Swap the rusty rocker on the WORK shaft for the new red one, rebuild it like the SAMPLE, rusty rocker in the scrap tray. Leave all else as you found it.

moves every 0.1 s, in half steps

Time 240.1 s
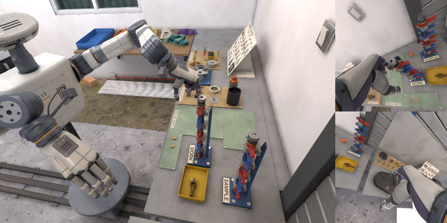C542 R443606315500600500588500452096t515488623i521606624m504606625r487607622l472604602e347579297 L510614398501600500401501489041t515496624i513423625m506456574r490460566l478461559e462580474

L533506478499488502500i500484499
L526506466499490502500i501485499
L511504460500490500500
L498498464501488498500i503498500
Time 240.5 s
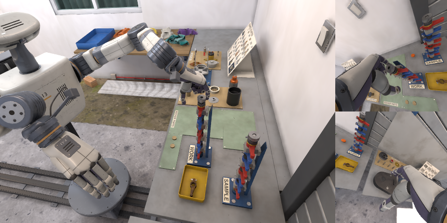C542 R444607315500600500588500452096t515488623i521606624m504606625r487607622l472604602e347579297 L515616392500600500402500481050t515496624i513405625m506456574r490460566l478461559e462580465

L487496473501488498500i502501500
L481498480500488500500i502504500
L477502487500488500500i500506501
L472502494500488500500i500510501e494490490
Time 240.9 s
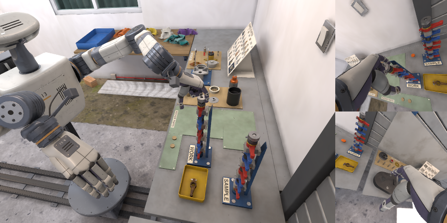C542 R444606315500600500588500452096t515488623i521606624m504606625r487607622l472604602e347579297 L512615388501600500404501472052t515496624i517400624m506456574r490460566l478461559e460580459

L474500505500486500500i498512502
L476498518499486502500i498514502
L486500529499484502500i496512501
L499502535499484502500i495508500
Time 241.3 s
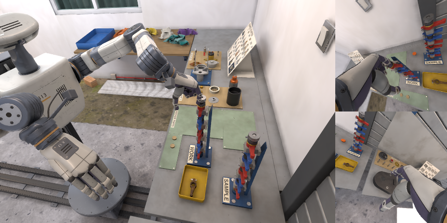C542 R443606314500600500588500452096t515488623i521606624m504606625r487607622l472604602e346579297 L507615389501600500407501464045t515496624i518416626m506456574r490460566l478461559e460578460

L512504530502484501500i496501500
L523506523502484501500i496496500
L530506512499486502500i497491499
L536506504499486502500i498487499
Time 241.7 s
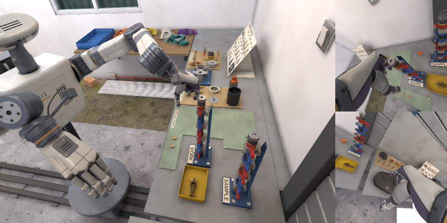C542 R443606315500600500588500452096t515488623i521606624m504606625r487607622l472604602e347579297 L509615393501600500411501455040t515496624i514425626m506456574r490460566l478461559e460579460

L539506494500486500500i499483499
L544506485500488500500i499479499
L546508486i500479499
L535508493i502491499
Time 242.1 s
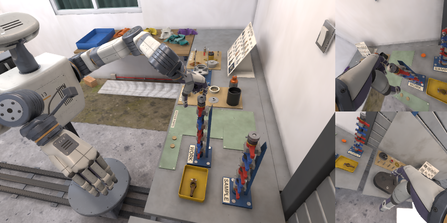C542 R444606315500600500588500452096t515488623i521606624m504606625r487607622l472604602e347579297 L516615392500600500415500448050t515496624i513405624m506456574r490460566l478461559e459580453

L515500506500500500500i502501500
Li502507501
Li501507501
L502502501
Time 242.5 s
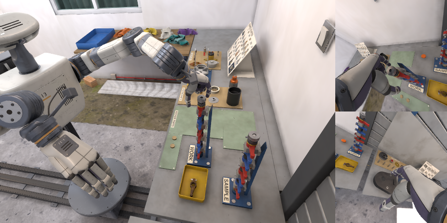C542 R443606315500600500588500452096t515488623i521606624m504606625r487607622l472604602e347579297 L517615393500600500415500447048t515496624i515409625m506456574r490460566l478461559e459580453

hold
Li500501500
L500500500
L500500500
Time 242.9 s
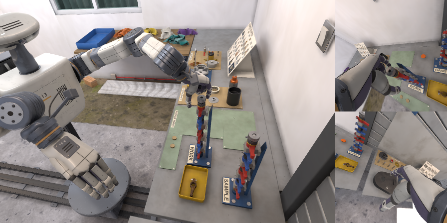C542 R444606315500600500588500452096t515488623i521606624m504606625r487607622l472604602e347579297 L518616393500600500415500448047t515496624i515410625m506456574r490460566l478461559e459580453

hold
hold
hold
hold
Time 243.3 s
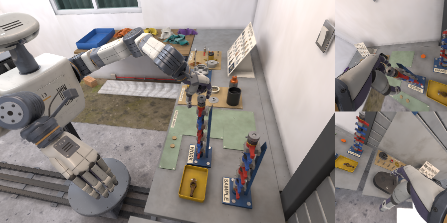C542 R444606315500600500588500452096t515488623i521606624m504606625r487607622l472604602e347579297 L518616392500600500415500448047t515496624i515410625m506456574r490460566l478461559e459581453

L492500483
L484500467
L482500462
L481500470e489492478
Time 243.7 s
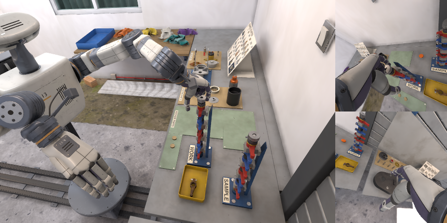C542 R444606315500600500588500452096t515488623i521606624m504606625r487607622l472604602e347579297 L516616388500600500415500448050t515496624i515406625m506456574r490460566l478461559e458581448

L476500481i500506501
L471498492i500508501
L468498502i499509501
L472500513i497509501
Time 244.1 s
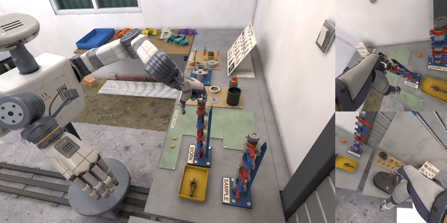C542 R444607314500600500588500452096t515488623i521606624m504606625r487607622l472604602e347579297 L512616384501600500414500449048t515496624i519409625m506456574r490460566l478461559e458579448

L477500525i497507500
L486500534i497503500
L500502535i496498500
L512504532i496495500
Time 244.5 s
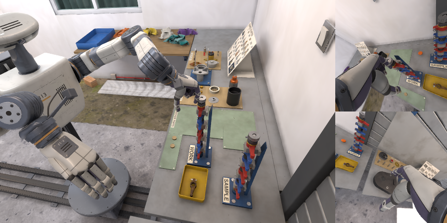C542 R443606315500600500588500452096t515488623i521606624m504606625r487607622l472604602e346579297 L508615389501600500414501449042t515496624i516421626m506456574r490460566l478461559e459579454

L522506527i497491499
L530506521i498488499
L536506512i499484499
L543506502i500480499
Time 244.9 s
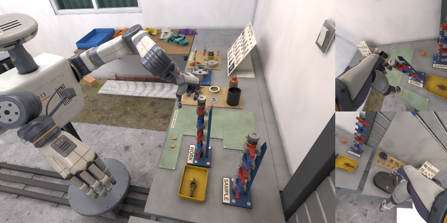C542 R442606315500600500588500452096t515488623i521606624m504606625r487607622l472604602e346579297 L510615392500600500415500447040t515496624i514425626m506456574r490460566l478461559e459579456

L543508487i500477498
L539510471i501478497
L518508464i503491498
L496500470i502502501
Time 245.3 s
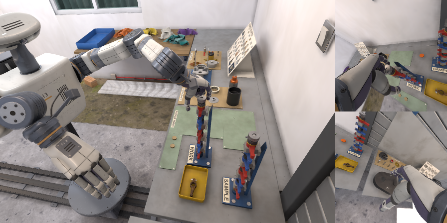C542 R445607314500600500588500452096t515488623i521606624m504606625r487607622l472604602e347579297 L517617388500600500415500447052t515496624i514400623m506456574r490460566l478461559e459581450

L481494480i501509502
L479496488i500510502
L479502494i499510501
L471502498i498512501e501488513
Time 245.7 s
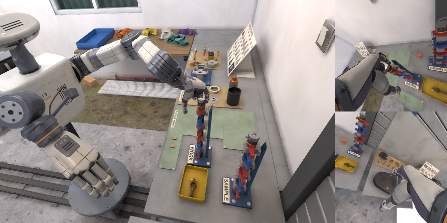C542 R444606315500600500588500452096t515488623i521606624m504606625r487607622l472604602e347579297 L514616385500600500415500448052t515496624i517402624m506456574r490460566l478461559e458581447

L468498510i497513501
L471498523i497512501
L484500535i495508500
L498502537i496501500
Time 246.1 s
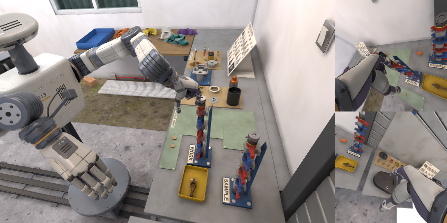C542 R443606314500600500588500452096t515488623i521606624m504606625r487607622l472604602e346579297 L508616387501600500414501449043t515496624i516419626m506456574r490460566l478461559e459579452

L512504532i497497500
L522506527i498492500
L528506518i499488500
L536506514i500484500
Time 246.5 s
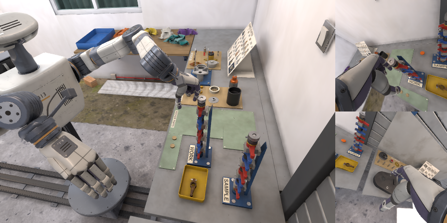C542 R443606315500600500588500452096t515488623i521606624m504606625r487607622l472604602e346579297 L509615392500600500415500448039t515496624i514426625m506456574r490460566l478461559e460579456

L536506518i500480499
L537508523i500475499
L546510507i501475498
L543506487i502493499
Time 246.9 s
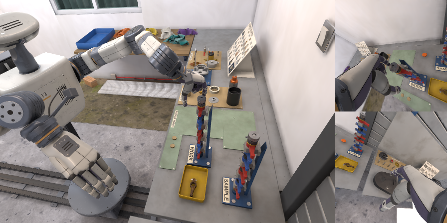C542 R444606315500600500588500452096t515488623i521606624m504606625r487607622l472604602e347579297 L516617395500600500415500447050t515496624i514404625m506456574r490460566l478461559e460580457

L523498486i501505500
Li501509501
hold
Li500503501
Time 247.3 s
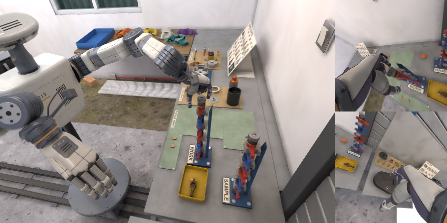C542 R443606315500600500588500452096t515488623i521606624m504606625r487607622l472604602e346579297 L519616393500600500415500448048t515496624i515410625m506456574r490460566l478461559e460581453

hold
hold
L499496498
L498496499
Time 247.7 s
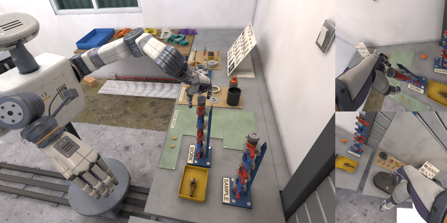C542 R444606315500600500588500452096t515488623i521606624m504606625r487607622l472604602e347579297 L519616393500600500415500448047t515496624i515411626m506456574r490460566l478461559e460581453

hold
hold
hold
hold
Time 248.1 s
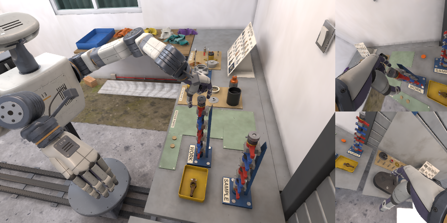C542 R444606315500600500588500452096t515488623i521606624m504606625r487607622l472604602e347579297 L519616393500600500415500448047t515496624i515411626m506456574r490460566l478461559e460581453

L502500501491496489500t500488500i500511500
L503502503479492480500e508498544
L505502505473490476500t500495500i500505500
L503502505472490475500t500495500i500503500r500500499
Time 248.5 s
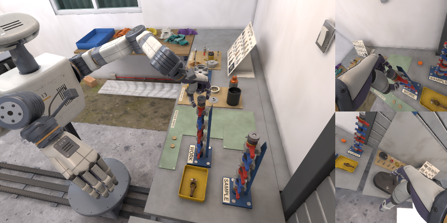C542 R444606315500600500588500452096t515488623i521606624m504606625r487607622l472604602e347579297 L520616393514598486418504443033t515486624i515420626m506456574r490460566l478461559e461581460

L501502502472488475500t500498500r500500501
L499502502473488476500i500506499r500500499
L501504502473490476500t500501500i500501500r500500501
L501504504473490476500t499500500e504508538
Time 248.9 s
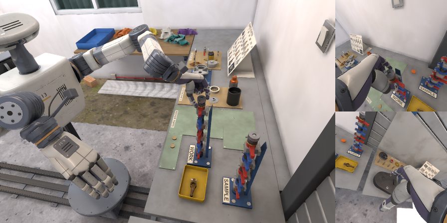C542 R444606315500600500588500452096t515488623i521606624m504606625r487607622l472604602e347579297 L521616393533589470424506436029t515484624i515423625m506456574r490460566l478461559e463583469

L501504504472490475500t500499500
L499502502472490474500t500499500
L499506502474488474500
L501506502473488476500
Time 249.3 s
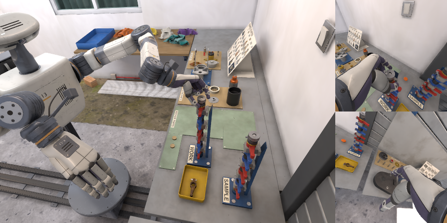C542 R444606315500600500588500452096t515488623i521606624m504606625r487607622l472604602e347579297 L522616393551575457430506428029t515484624i515423626m506456574r490460567l478461559e464586476

L501506502473490476500
L501504502472490475500e503512511
L500506500472490475500
L501508498473490476500m500500501e507532504
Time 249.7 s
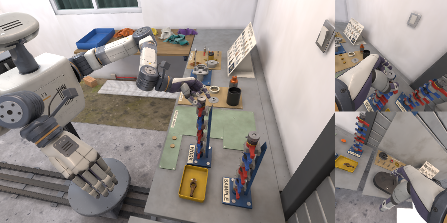C542 R443606315500600500588500452096t515488623i521606624m504606625r487607622l472604602e347579297 L522616393566555448437503423029t515484624i515423626m506456573r490460567l478461559e464589479

L502510499474488474500e511548499
L504510499475488477500m500501502e511554499
L504506499483494485500
hold
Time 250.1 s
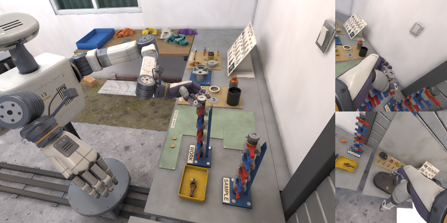C542 R444606315500600500588500452096t515488623i521606624m504606625r487607622l472604602e347579297 L523617393575537446442500419028t515484624i515423626m506457573r490460567l478461559e466598479

L503502497
L503502497
Lt500495500i500506500
L508504494m500499501
L513506491i500506500e503516490
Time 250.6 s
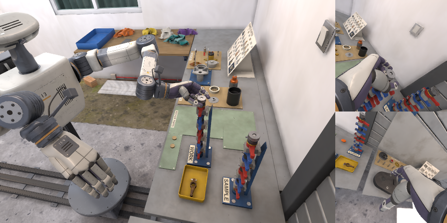C542 R443606315500600500588500452096t515488623i521606624m504606625r487607622l472604602e347579297 L523617393575537446442500419023t515480624i515427626m506457573r490460567l478461559e466598479

Lt500496500i500507500e503520490
Lt500496500i500506500
Lt500496500i500507500e502510494
Lt500496500i500507500
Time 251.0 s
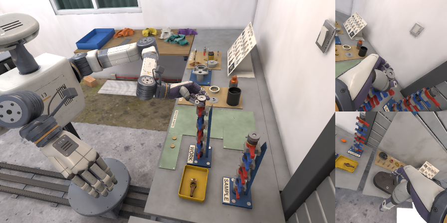C542 R443606315500600500588500452096t515488623i521606624m504606625r487607622l472604602e347579297 L523617393576537446442500419015t515476624i515434626m506456571r490460567l478461559e466601479

Lt500496500i500507500
Lt500496500i501507499
Lt500495500i500502499
Lt500495500
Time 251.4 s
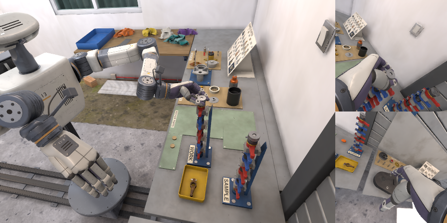C542 R443606315500600500588500452096t515488623i521606624m504606625r487607622l472604602e347579297 L523617393576537446442500419008t515471625i515438626m506457571r490460567l478461559e467602479

Lt500493498i501510497m500500503r500500499
Lt502478492i505526490m500500501r500500497l501499498
Lt504464483i508539479m500500498
Lt505459479i509541475m500500497r500500497l501500497
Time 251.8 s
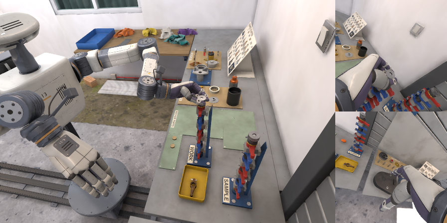C542 R444606315500600500588500452096t515488623i521606624m504606625r487607622l472604602e347579297 L524617393575537446442500419004t516469624i516444625m506455568r490460564l479460558e467602479

Li509538476m500500498r500500497l500500498
Lt504460478i508536477m500500498r500500497l500500498
Lt504461479m500500498r500500497l500500498
L500502492502502501500i508535478r500500497l501499498
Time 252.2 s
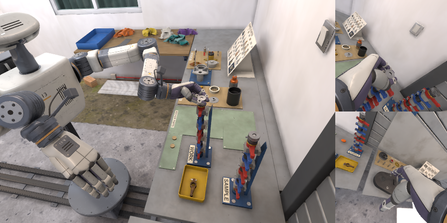C542 R444606315500600500588500452096t515488623i521606624m504606625r487607622l472604602e347579297 L524617393575537446442500419003t517467623i517446624m506452564r490460560l479460555e467602479

L500500492502514501500e500522521
L498500493501530502500r500499497l500499498e498542543
L498500493499538502500
L498500493500542500500
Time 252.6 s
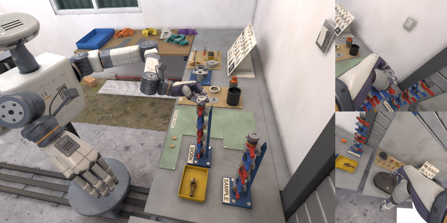C542 R444606315500600500588500452096t515488623i521606624m504606625r487607622l472604602e346579297 L524618392563537432427499432003t518467623i517447623m506452563r490459557l479459552e466608486

L497500495502542501500i507533479m500502500r500499499l500499498
L497498495502542501500
L495498495500540500500
L495498496500540500500t501462480i506531481m500502501r499499499
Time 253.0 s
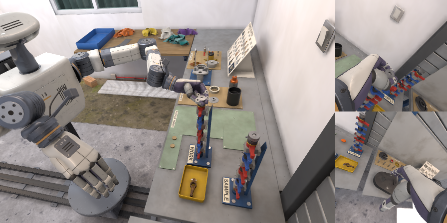C542 R444606315500600500588500452096t515488623i521606624m504606625r487607622l472604602e346579297 L523618391542537417411500455001t519467623i517449622m506453561r490458557l478458551e463609498

L495498496502542501500
L495498496502542501500
L495498496500542500500
L495498496500542500500
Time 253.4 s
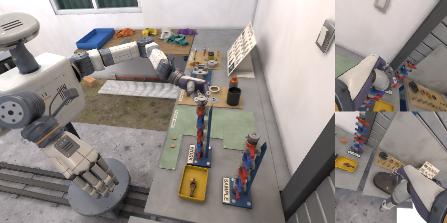C542 R444606315500600500588500452096t515488623i521606624m504606625r487607622l472604602e346579297 L522618391516538409402500483001t519467623i518449623m506454561r490458556l478458551e460609506

L495500496500542500500
L492500498500542500500e493462510
L494498498500536500500e495458505
L494498498500530500500
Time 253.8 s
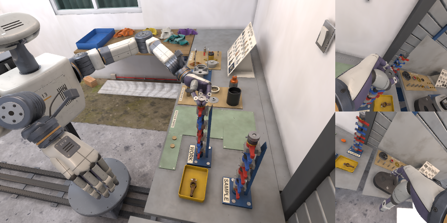C542 R444607315500600500588500452096t515488623i521606624m504606625r487607622l472604602e347579297 L521618391492538408400499508000t520467623i518448623m506455559r490458556l478458551e459603508

L494496498498526499500e504506495
L498498499500496500500e499504502
hold
Lt498462480r500499500
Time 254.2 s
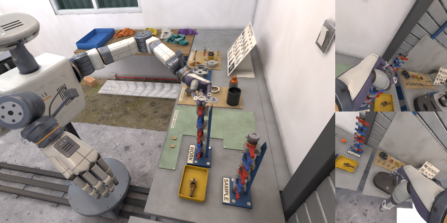C542 R444606315500600500588500452096t515488623i521606624m504606625r487607622l472604602e346579297 L521618391493538408400499508000t520467623i518448623m506455559r490458556l478458551e459603508

L498498499500498500500
hold
Lt498472488i504523488m500500502
Lt499491497i501507497m500500501
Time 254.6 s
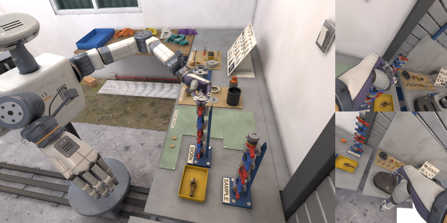C542 R444606315500600500588500452096t515488623i521606624m504606625r487607622l472604602e347579297 L521618391493538408400499507001t519467623i517447623m506454559r490457556l478458551e459603508

Lt500501500i500499500
Lt500503500i500497500
Lt500504500i500495500r500501500
Lt498518500i499478501m500502508r500500503l500501501
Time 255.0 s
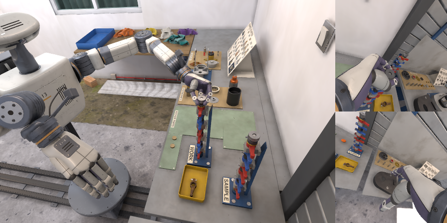C542 R444606315500600500588500452096t515488623i521606624m504606625r487607622l472604602e347579297 L521618391493538408400499508009t520472623i517442624m506454560r490457556l478458551e459603508

Lt496530501i498464501r500502506l501502505
Lt496528501i498466501m500501514r500501504l500502504
R501502498 Lm500500512r500502504l500500504
Lr500502503l500501504
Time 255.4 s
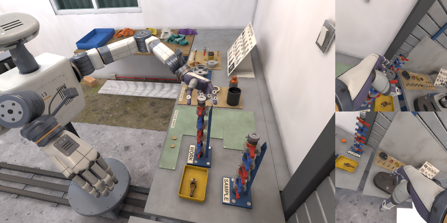C542 R444606315500600500588500452096t515488623i521606624m504606625r487607622l472604602e347579297 L521617392493538408400500507056t515502624i515404625m506458570r490460562l478460556e459602509

Lm500498510r500501503l501501504
Lm500498511r500500502
Lm500497511r500500502
Lm500496510r500500502l500500501
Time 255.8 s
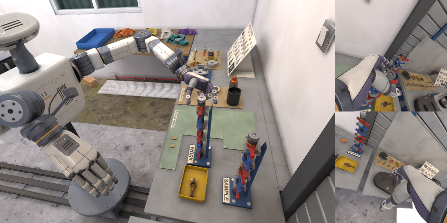C542 R443606316500600500588500452096t515488623i521606624m504606625r487607622l472604602e347579297 L521617393493538408400500507057t515503624i515404625m507458575r490460566l479461559e458602509

hold
hold
L500502485m499496508
L500490494m499496507
L500476506
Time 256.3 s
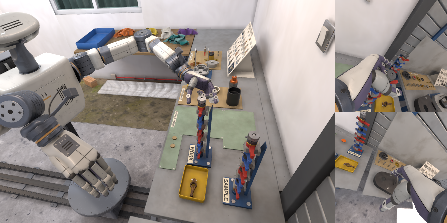C542 R444606315500600500588500452096t515488623i521606624m504606625r487607622l472604602e347579297 L521616393493538408400499507059t515503624i515404625m506455579r490460566l478461560e458602510

L502460523m500497505
L502454546m500500502
L504458574m500501495
L507466587m500503493
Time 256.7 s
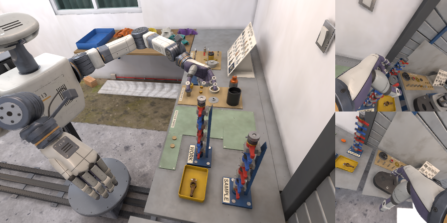C542 R443606315500600500588500452096t515488623i521606624m504606625r487607622l472604602e346579297 L522607404493538408400500508059t515503624i515404625m506454579r490460566l478461560e455600516

L509476588m500502494
L507478579m500502497
L504484559
L503490540m500500499
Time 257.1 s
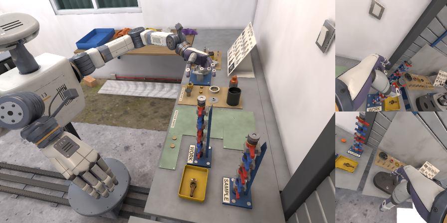C542 R444606315500600500588500452096t515488623i521606624m504606625r487607622l472604602e347579297 L523603419493538408400500508058t515503624i515404625m506457575r490460566l478461560e449603525

L502496521
hold
hold
hold
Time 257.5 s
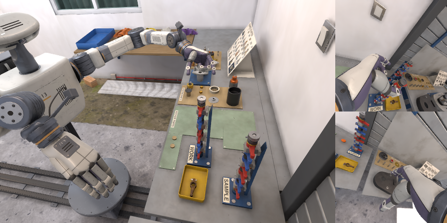C542 R444607315500600500588500452096t515488623i521606624m504606625r487607622l472604602e347579297 L523603421493538408400500508058t515503624i515404625m506456574r490460566l478461560e448603526

hold
hold
hold
hold
